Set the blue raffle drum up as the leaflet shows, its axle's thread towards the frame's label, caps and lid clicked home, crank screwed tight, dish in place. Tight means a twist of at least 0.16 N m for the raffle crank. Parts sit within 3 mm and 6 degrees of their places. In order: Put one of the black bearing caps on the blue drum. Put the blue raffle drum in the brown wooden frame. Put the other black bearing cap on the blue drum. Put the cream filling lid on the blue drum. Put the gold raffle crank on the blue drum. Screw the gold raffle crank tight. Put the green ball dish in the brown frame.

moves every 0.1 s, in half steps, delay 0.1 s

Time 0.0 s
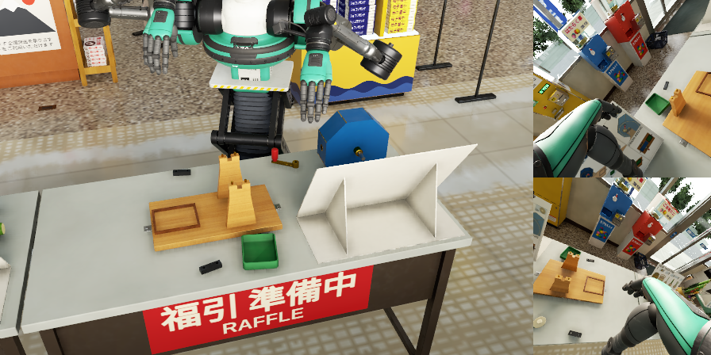C535 R433640596500600500485500401096t515488623i521606624m504606625r487607622l472604602e367624658 L527655551500600501515499599096t515512623i521394624m504394625r487393622l472396602e585652621

hold
Rm500498500
Ri498500500m500481499r500489501l500498501
Ri496500500m500456485r500458494l502476507
Ri495500500m502444462r502436467l506446496
Ri496500500m502457456r503447447l507438468
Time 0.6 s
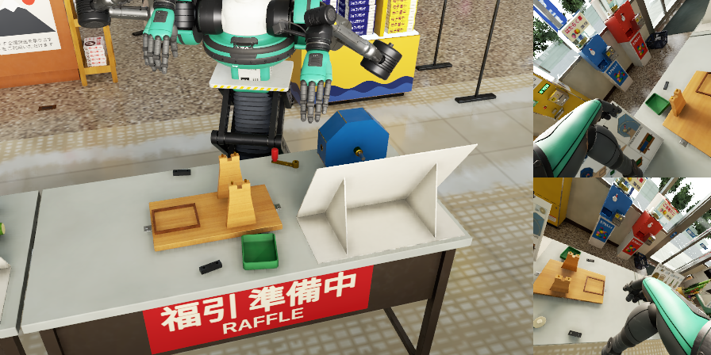C535 R433640596500600500485500401087t515488623i518605624m504574619r487580621l473591608e367624658 L527655551500600501515499599096t515512623i521394624m504394625r487393622l472396602e585652621

Rm502480467r502475452l504460454
Rl502486464
Rm500498493
Ri500497501m500500495r500500497l501501493
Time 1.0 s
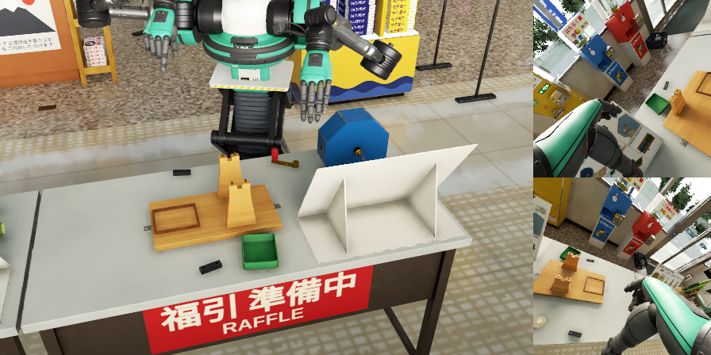C535 R433640596500600500485500401071t515488623i515605624m506543578r490540568l478538565e367624658 L527655551500600501515499599096t515512623i521394624m504394625r487393622l472396602e585652621

R488518489500512500500t500506501i500490501
R469544470497530499500t500511501r500500499
R451572453497546497500t500508501i500493500 L500500500
R441586441497556497500t500506500
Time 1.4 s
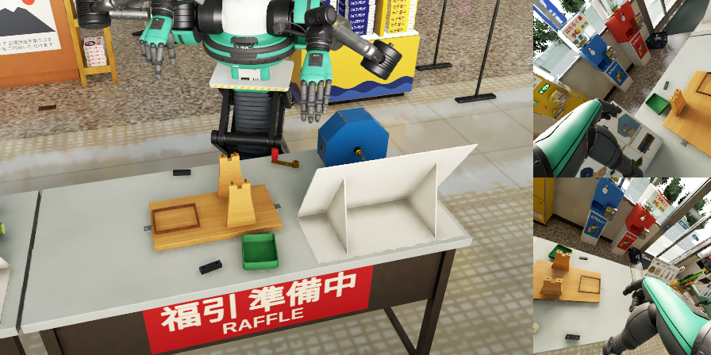C535 R429646592501600499472500404059t515495624i516595625m506543574r490540566l479539559e367625658 L527655551500600501515499599096t515512623i521394624m504394625r487393622l472396602e585652621

R437592436496560499500t500504501i500495501
R437594436496562499500t500502500i500499500
R436594439496562499500
R436594439496562499500
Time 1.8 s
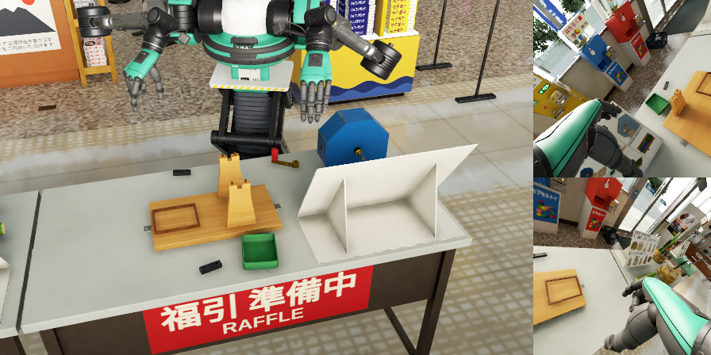C535 R416665579502600497434499425053t515500625i516592625m506543574r490540566l479539559e368632654 L527655551500600501515499599096t515512623i521394624m504394625r487393622l472396602e585652621

R435594437496562499500
R437594436495562497500
R437594436493562498500
R437594436494562500500
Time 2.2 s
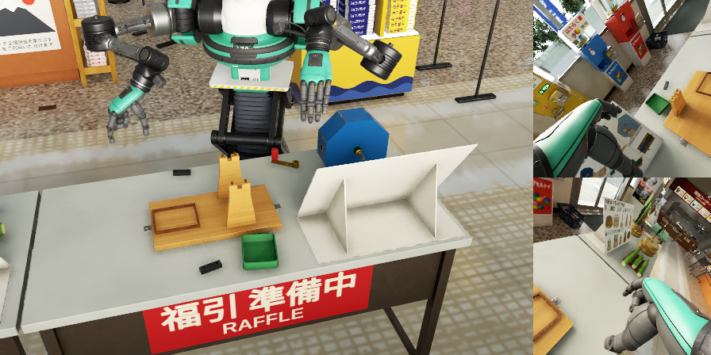C535 R403685565502600494408499460054t515499624i516594625m506543574r490540566l479539559e372639647 L527655551500600501515499599096t515512623i521394624m504394625r487393622l472396602e585652621

R437594436496562499500
R440592437496560499500
R447580446496554499500
R459564457496544499500
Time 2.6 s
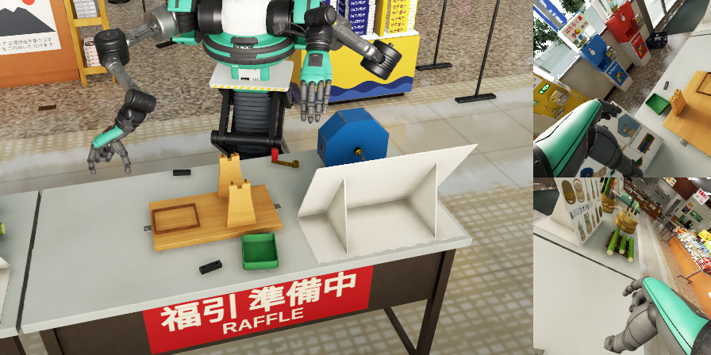C535 R390704552499600491400500502054t515499624i516594625m506543574r490540566l479539559e383647636 L527655551500600501515499599096t515512623i521394624m504394625r487393622l472396602e585652621

R472540473496528499500
R490516489498512501500
hold
R502498499498500501500
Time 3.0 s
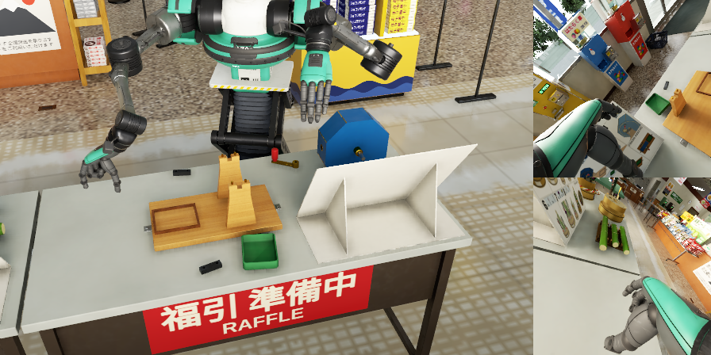C535 R385711547498600491402500519054t515499624i516594625m506543574r490540566l479539559e394651630 L527655551500600501515499599096t515512623i521394624m504394625r487393622l472396602e585652621

hold
hold
B501498503
B502494512
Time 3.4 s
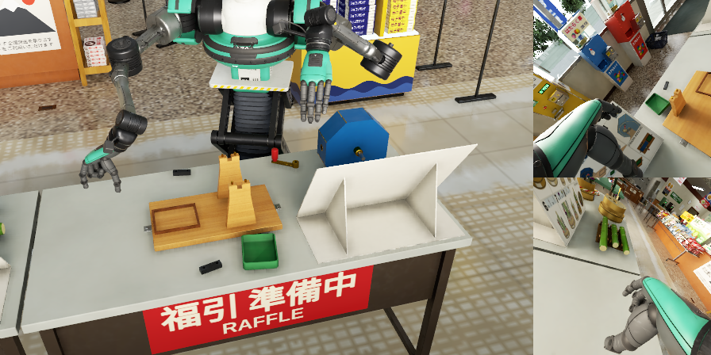C535 R385711547498599490402500519054t515499624i516594625m506543574r490540566l479539559e394651630 L527655551500600501515499599096t515512623i521394624m504394625r488393622l472396602e585652621

B504488525
B506483538
B508477549
B510473559
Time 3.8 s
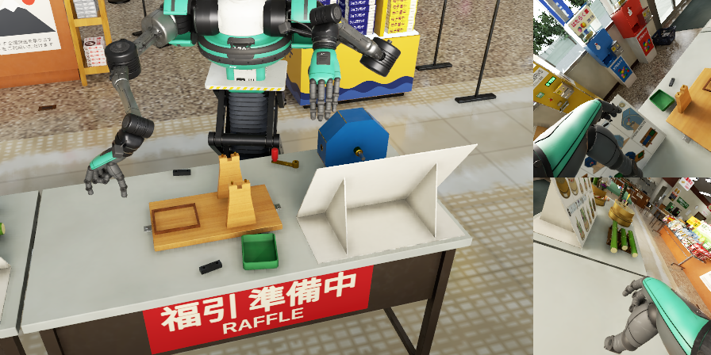C535 R392711538499599489401500511054t515499624i516594625m506543574r490540566l479539559e394651623 L534655554500600501506499600096t515512623i521394624m504394625r488393622l472396602e586652627

B512469567
B514466574
B515463578
B515463580
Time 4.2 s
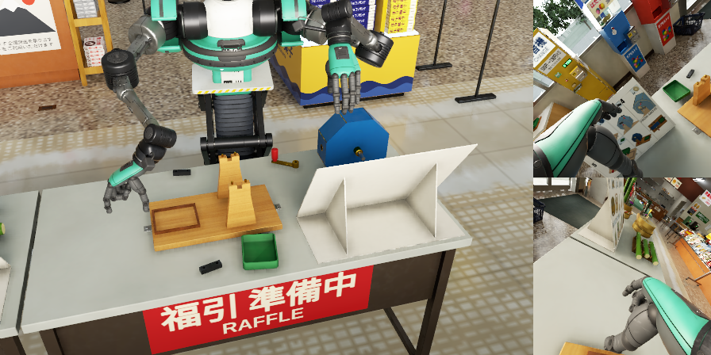C535 R412711519501599489400500491054t515499624i516594625m506543574r490540566l479539559e396651604 L547655562500600501486499599096t515512623i521394624m504394625r487393622l472396602e584652643

B515463580
B515464578
B514466574
B512470567
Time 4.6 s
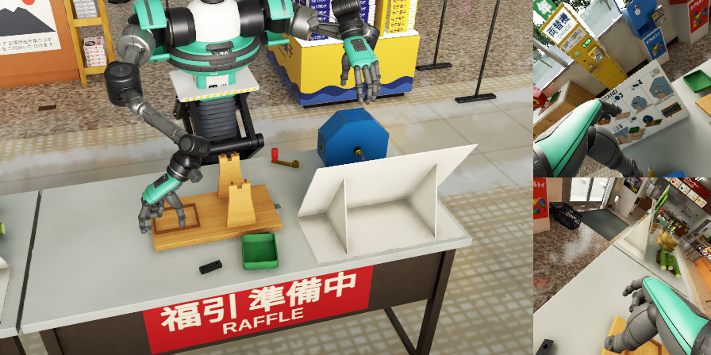C535 R438711502503599490405500469054t515499624i516594625m506543574r490540566l479539559e404651581 L560655575500600501464499593096t515512623i521394624m504394625r487393622l472396602e578652662

B510473558
B508478548
B506483536
B504489524
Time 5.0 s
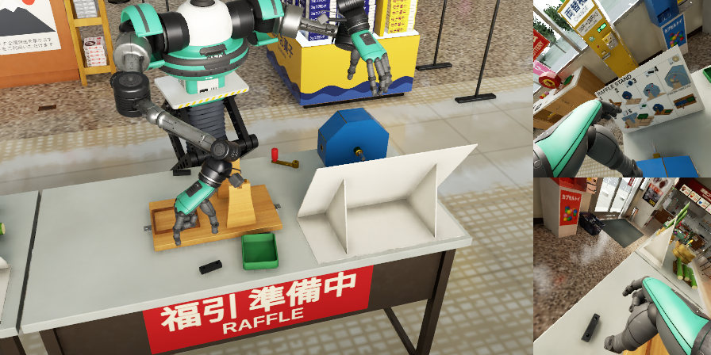C535 R459711494505599491411500454054t515499624i516594625m506543574r490540566l479539559e413651566 L568655585500600501450499587096t515512623i521394624m504394625r487393622l472396602e570652675

R501498502
hold
hold
hold
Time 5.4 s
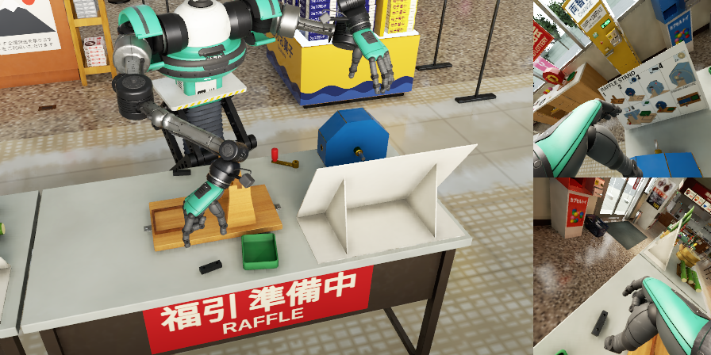C535 R463711493505599491412500452054t515499624i516594625m506543574r490540566l479539559e416651562 L569655587499600501448499585096t515512623i521394624m504394625r487393622l472396602e568652678

hold
hold
hold
hold
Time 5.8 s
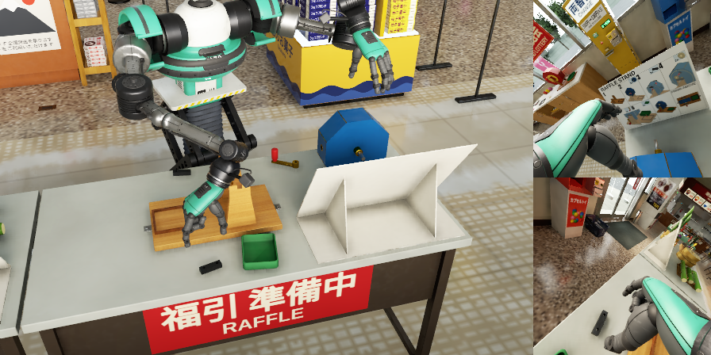C535 R462711493505599491412500452054t515499624i516594625m506543574r490540566l479539559e416651562 L569655587499600501448499585096t515512623i521394624m504394625r487393622l472396602e568652678

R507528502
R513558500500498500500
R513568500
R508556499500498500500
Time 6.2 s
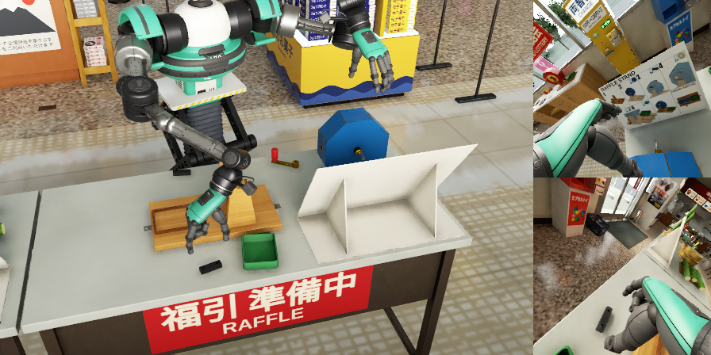C535 R464719493505599491413500451054t515499624i516594625m506544574r490540566l479539559e419654563 L569655587499600501448499585096t515512623i521394624m504394625r487393622l472396602e568652678

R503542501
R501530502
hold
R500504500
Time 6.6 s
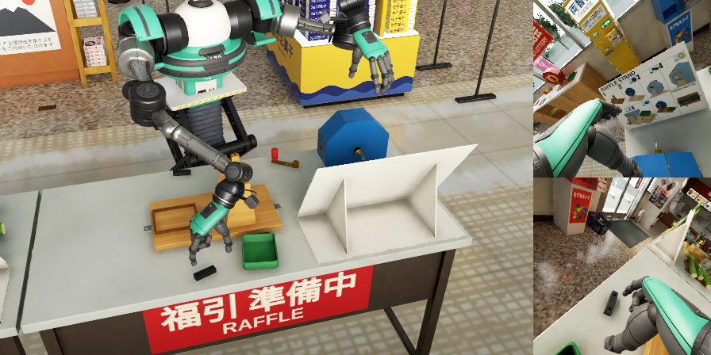C535 R465727493505599491413500451054t515499624i516594625m506544574r490540566l479539559e422658565 L569655587499600501448499585096t515512623i521394624m504394625r487393622l472396602e568652678

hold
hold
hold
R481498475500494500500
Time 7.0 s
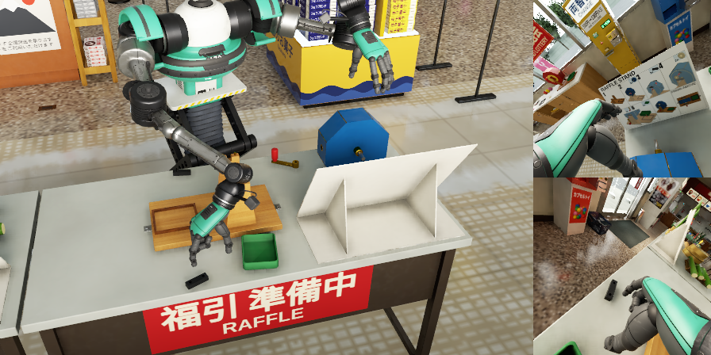C535 R465727493505599491413500451054t515499624i516594625m506543574r490540566l479539559e423658565 L569655587499600501448499585096t515512623i521394624m504394625r487393622l472396602e568652678

R466498452500490500500
R461498445500488500500
R469500455500490500500
R476498466498492501500
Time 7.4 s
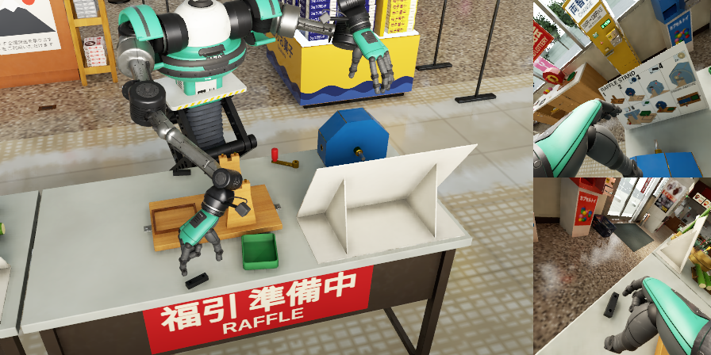C535 R459727484506599492416500445054t515499624i516594625m506543574r490540566l479539559e422658565 L569655587499600501448499585096t515512623i521394624m504394625r487393622l472396602e568652678

R484498476498494501500
R491498486
R496500495
hold
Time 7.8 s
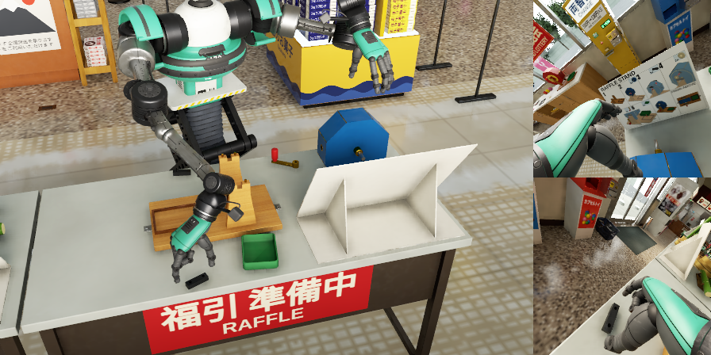C535 R456727480506599491418500442054t515499624i516594625m506543574r490540566l479539559e423658565 L569655587499600501448499585096t515512623i521394624m504394625r487393622l472396602e568652678

hold
hold
R501504502497500497500
R501508502494500494500
R499510503494500494500
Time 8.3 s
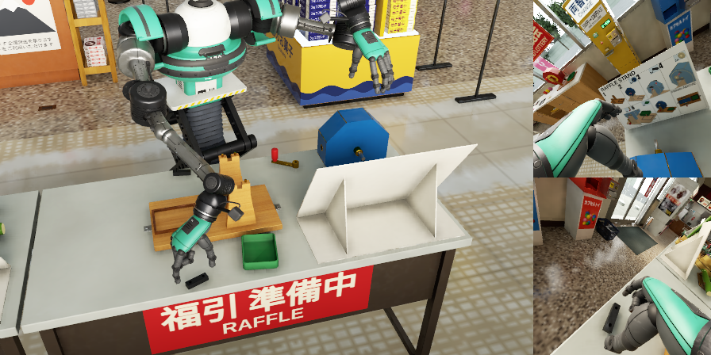C535 R456727480507599490418500442054t515499624i516594625m506543574r490540566l479539559e423658565 L569655587499600501448499585096t515512623i521394624m504394625r487393622l472396602e568652678

R501510502494498496500
R501510502495500497500
R501512502
R498510501499500498500
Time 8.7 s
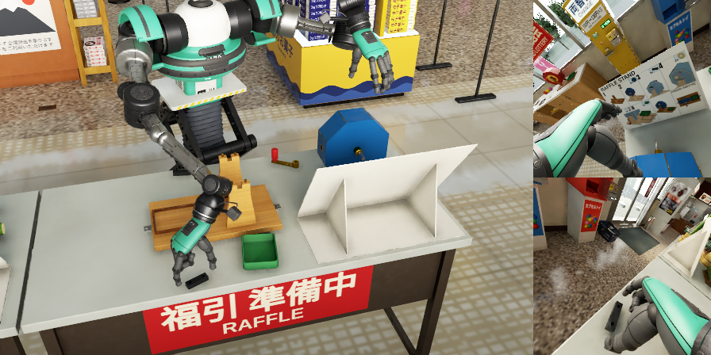C535 R456730480510598486418500442054t515499624i516594625m506543574r490540566l479539559e418659564 L569655587499600501448499585096t515512623i521394624m504394625r487393622l472396602e568652678

R500510500
R500510500
R501512502
R501510502
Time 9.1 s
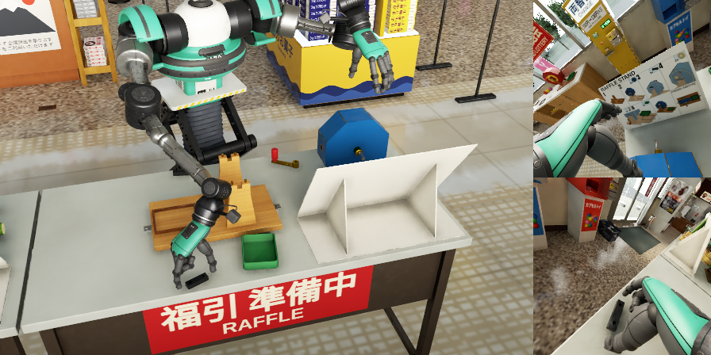C535 R456732480511598486418501442054t515499624i516594625m506543574r490540566l479539559e419660565 L569655587499600501448499585096t515512623i521394624m504394625r487393622l472396602e568652678

R500510500
R500510500
R500510500
R500500500
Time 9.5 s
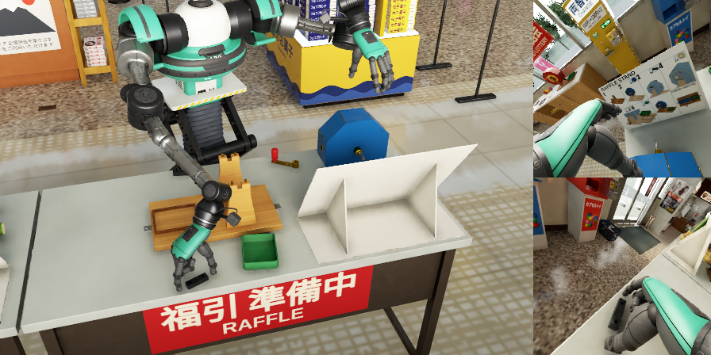C535 R456734480511598486418501442054t515499624i516594625m506543574r490540566l479539559e420661565 L569655587499600501448499585096t515512623i521394624m504394625r487393622l472396602e568652678

hold
hold
hold
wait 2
R498498501499500503500t500504500i500495500
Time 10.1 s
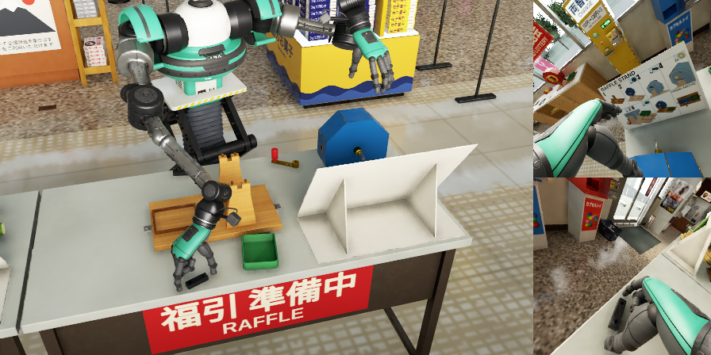C535 R456734480511598486418501442054t515499624i516594625m506543574r490540566l479539559e420661565 L569655587499600501448499585096t515512623i521394624m504394625r487393622l472396602e568652678

Rt500506500i500493500
Ri500493500
Rt500506500i500493500
Rt500506500i500493500
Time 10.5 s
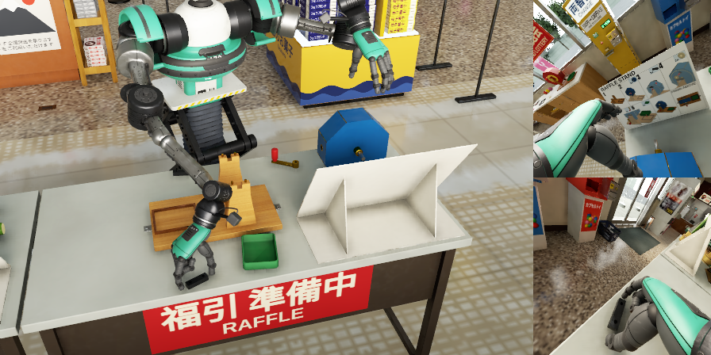C535 R456734480510598486418500442046t515504624i516587625m506543574r490540566l479539559e420661565 L569655587499600501448499585096t515512623i521394624m504394625r487393622l472396602e568652678

Rt500506500i500494500
Rt500506500i500494500
Rt500505500i500495500
Rt500505500i500495500
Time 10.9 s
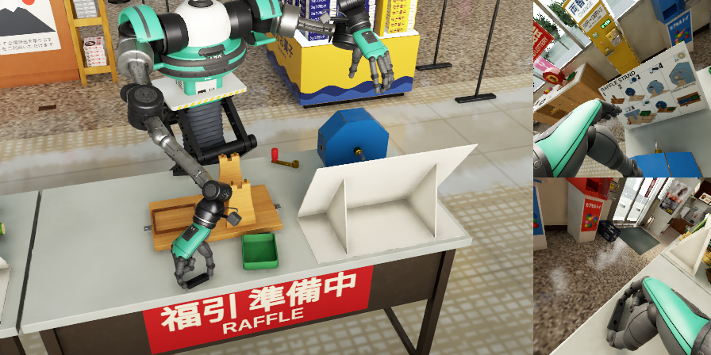C535 R456734480510598486418500442037t515509624i516579625m506543574r490540566l479539559e420661565 L569655587499600501448499585096t515512623i521394624m504394625r487393622l472396602e568652678

Rt500501500i499500500
Rt501518499i501484498m500500499r500500499l500500499
Rt502535493i503468491m500500497r500500497l500500497
Rt504546487i506458484
Rm500500497r500500497l501501497
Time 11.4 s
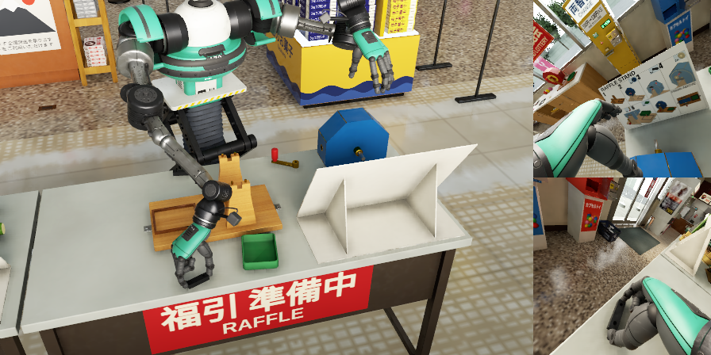C535 R456734480510598486418500442034t515511624i515576625m506544573r490540565l478539558e420661565 L569655587499600501448499585096t515512623i521394624m504394625r487393622l472396602e568652678

Rt504547485i508457483m500500497r500500497l501501498
Rt503547485m500500497l501501498
Ri508456482m500500497r500500497l500500498
hold
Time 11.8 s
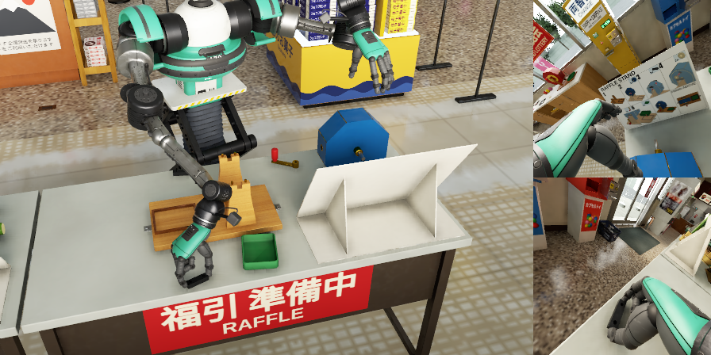C535 R456734480510598486418500442032t516513624i514576625m506544569r490540561l479540555e420661565 L569655587499600501448499585096t515512623i521394624m504394625r487393622l472396602e568652678

R500494500m500500497r500501497l500500498
R498460501500502500500
R494424500497508499500m501500497r500501498l500501498
R469416502494528494500
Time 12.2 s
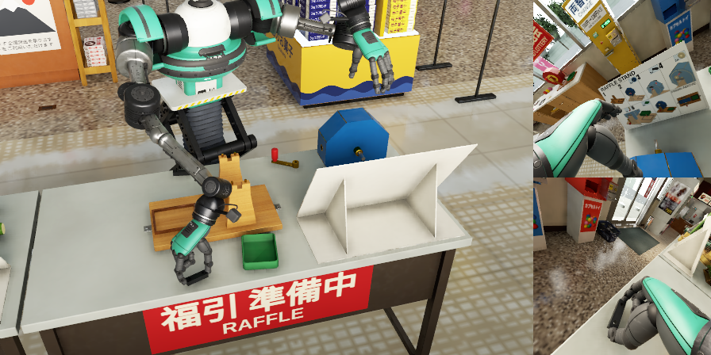C535 R456728480510598485418500443032t515513624i514577625m506544565r490541558l478541553e418659564 L569655587499600501448499585096t515512623i521394624m504394625r487393622l472396602e568652678

R446434507490550489500t503546485m500501498r500501499
R432452511488564483500
R436466517489568480500
R440472522491568480500t503546485m500501499r500501499l500501499
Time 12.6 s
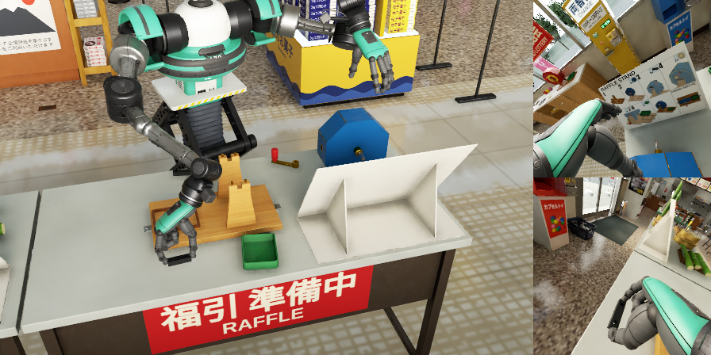C535 R445716482512596474403505475032t515513624i514577625m506544563r490542557l478541552e408653562 L569655587499600501448499585096t515512623i521394624m504394625r487393622l472396602e568652678

R445476526495568478500
R452478532497568478500
R462482538499568477500
R469484541503568476500
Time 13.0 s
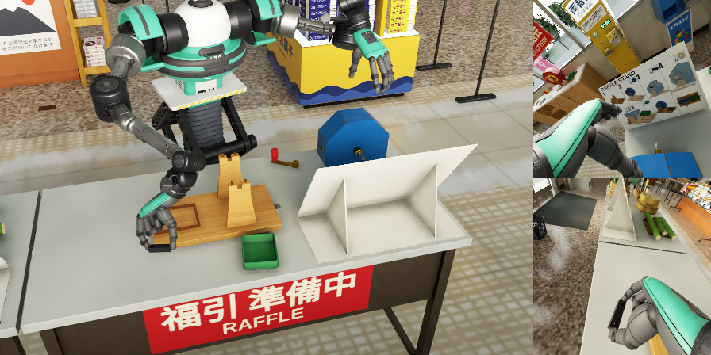C535 R435711487511593464405520522033t514513624i514577625m506545562r490542556l478542551e400652561 L569655587499600501448499585096t515512623i521394624m504394625r487393622l472396602e568652678

R476486542505568477500
R484484543507568477500
R489482545509568476500
R496480546512568477500
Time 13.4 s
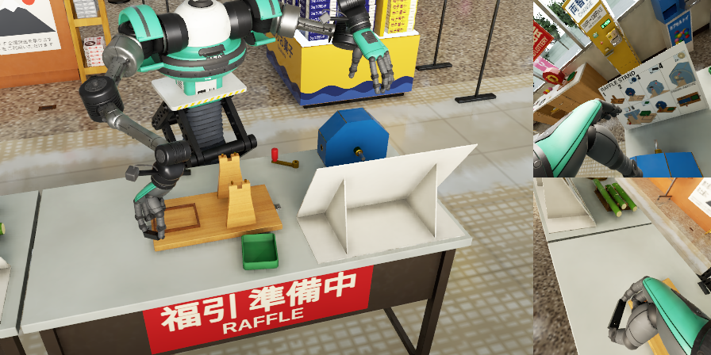C535 R430707496509592462430533563033t514513624i514577625m506545562r490542556l478542551e394652562 L569655587499600501448499585096t515512623i521394624m504394625r487393622l472396602e568652678

R500478546514568479500e478494503 L499502503
R507476546517568480500e479484500 L498512513497506505500
R512470542519568481500e479482500 L498526526495514510500
R515468541522568482500 L500540538494520514500
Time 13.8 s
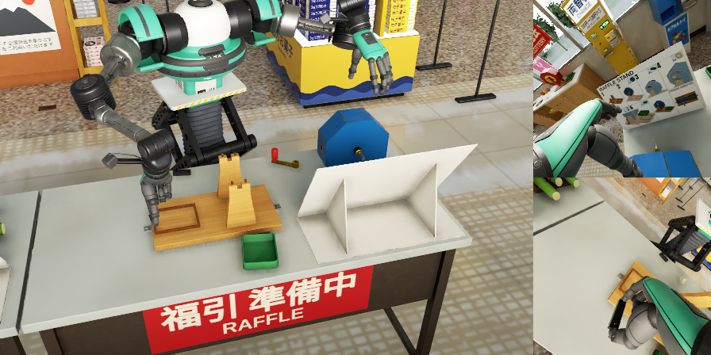C535 R431702505506594468473533591033t514513624i514577625m506545562r490542556l478542551e388651563 L569656589497600500450499587096t515512623i521394624m504394625r487393622l472396602e569653680

R518466536523568486500 L497550543493524517500
R519462532524568488500 L496550546493524517500
R519462527522568491500t503545485r499501500 L495548544493524517500
R519460521523568493500 L497542537494520514500
